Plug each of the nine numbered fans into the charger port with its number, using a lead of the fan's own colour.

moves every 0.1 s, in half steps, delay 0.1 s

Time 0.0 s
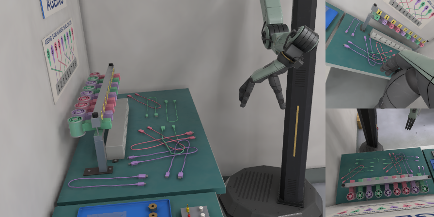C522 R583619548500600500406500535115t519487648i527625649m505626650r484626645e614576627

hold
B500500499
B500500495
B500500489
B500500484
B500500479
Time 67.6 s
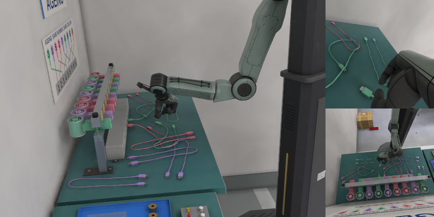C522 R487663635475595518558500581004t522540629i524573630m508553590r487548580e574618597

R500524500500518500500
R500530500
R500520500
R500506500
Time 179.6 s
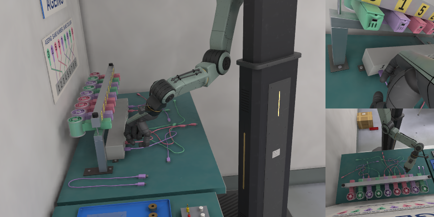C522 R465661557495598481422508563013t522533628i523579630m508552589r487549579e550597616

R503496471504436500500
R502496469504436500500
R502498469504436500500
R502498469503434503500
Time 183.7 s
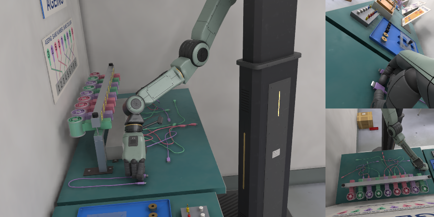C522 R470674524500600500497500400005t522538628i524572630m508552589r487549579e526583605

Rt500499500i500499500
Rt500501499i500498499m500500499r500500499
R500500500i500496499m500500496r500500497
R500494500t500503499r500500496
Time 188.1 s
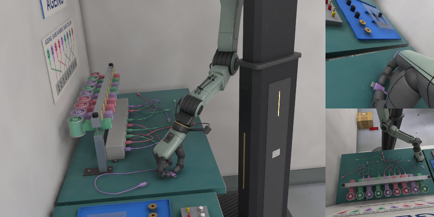C522 R497674525500600500419501441005t522539628i525571631m508554576r486551568e560599620

Rt500493502i499506500m500500501r500500501
Rt500492501i498509500m500499506r500498505
Rt500495500i499506499m500500507r500499506
Rt500500499m500500507r500499506
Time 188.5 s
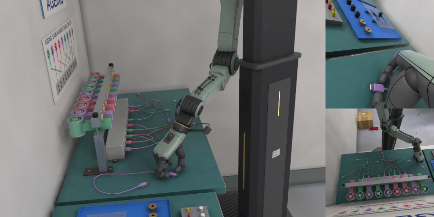C522 R497675525500600501419501441015t522532629i523578631m508553579r487550571e560599620

R500494500t500502500m500500507r500499506
R500486500m500499506r500499505
R500478500m500499505r500499504
R500472500
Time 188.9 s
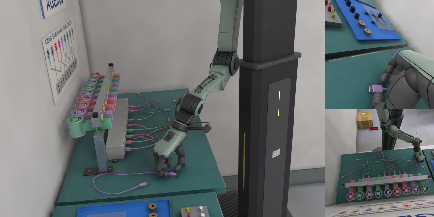C522 R497673525500600500419501441014t522533629i523579630m508552588r487549578e560599620

R500476500
R500488500r500500501
hold
hold
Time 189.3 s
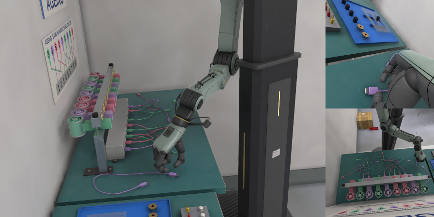C522 R497669526500600500419501441013t522533629i523579630m508552589r487549579e561600621

R500480500497498499500t500502500i500499500
R498462501497492497500t500505500i500495500
R494468502493482494500
R491484504490472491500i500495501
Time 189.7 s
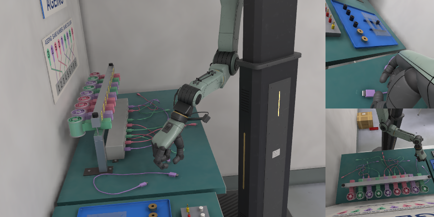C522 R497664525502600499422501438009t522536629i523577630m508552589r487549580e561600622

R490494502489468489500i500497500
R490496502488468488500t500501500
R488498503487468486500t500502500
R488498503489468485500t500499499i500498499
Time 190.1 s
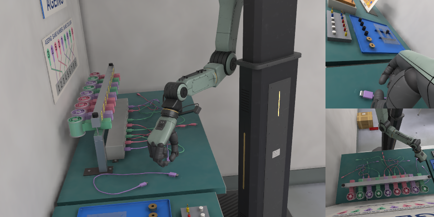C522 R495662526511599492439500421005t522539629i524573631m508552589r487549580e558600624

R489498500490468487500t501501498i501496498m500500497r500500497
R489502500492468486500t500499500i500500501m500501500r500499500
R490514502494470485500t500502500i500499500r500500499
R490522502495476487500t500501501i500502501r500500502
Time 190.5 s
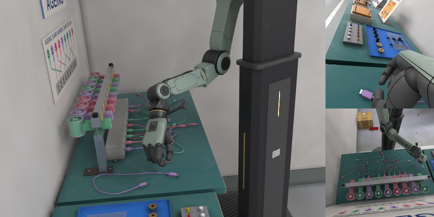C522 R493662526524597490460500408004t522539628i524572630m508552588r487548579e550598621

R494530502497486493500i500501500m500500501
R499530503r500500501
R501518502
hold
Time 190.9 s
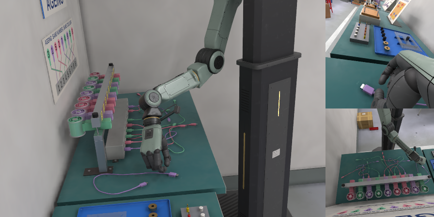C522 R493669526529595491469500405004t522540629i524573631m508553589r487548580e544595617

R500500500
hold
R500504500500502500500
R503516503500508500500
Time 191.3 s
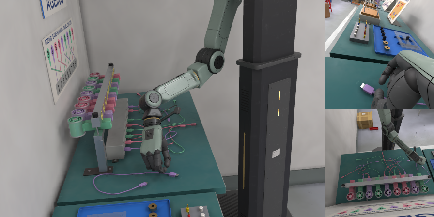C522 R492669526529595490468500405004t522540629i524573631m508553589r487548580e543595617

R506528504500514500500
R503528503
R500520500498504501500
R497514499
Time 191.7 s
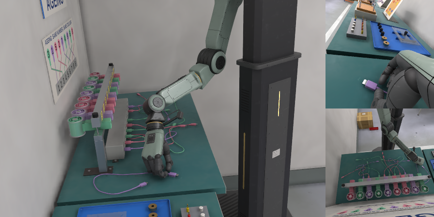C522 R493674526529595488462500407004t522540629i524573631m508553589r487548580e545596618

R500512500
hold
Rt499500501
hold
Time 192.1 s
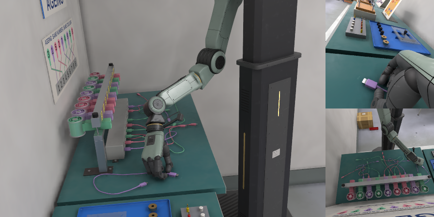C522 R493675526528595487462499408003t523540628i524573630m508553589r487548580e545595618

hold
Rt499502501i500497500
Rt499504500i500495500
hold
Ri500495500
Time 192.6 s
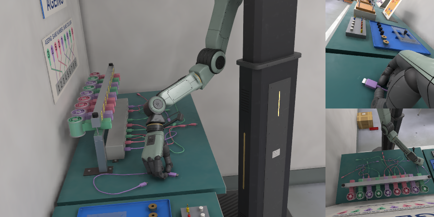C522 R493675526528595488462499408000t523542628i524569631m508553589r487548580e545595618

Rt500499501i501495500
Rt499499500i500499499
Rt500504499i501496498m500500498r500500498
Rt500508497i501494496m500500496r500500496
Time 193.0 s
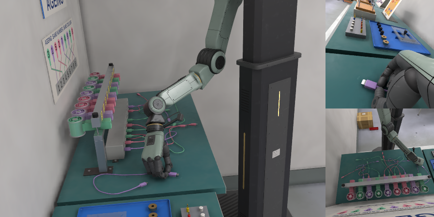C522 R493675526528595488461499408000t523543627i525566630m508553589r487548580e545595618

R501500502i501493497
R500494500m500500496r500500496
R500486500m500500496r500500497
R500482500t500503499i500497499m500500496r500500497
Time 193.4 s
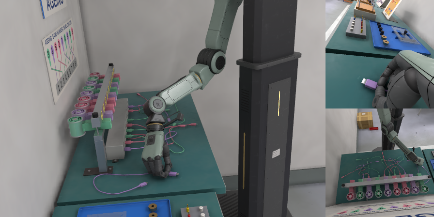C522 R493675526528595488462499408000t522546627i525564629m508553585r487549575e545596618

R503480501m500500496r500501497
R502480499m500500496r500501497
R500486500r500501497
R500492500m500501497r500501497
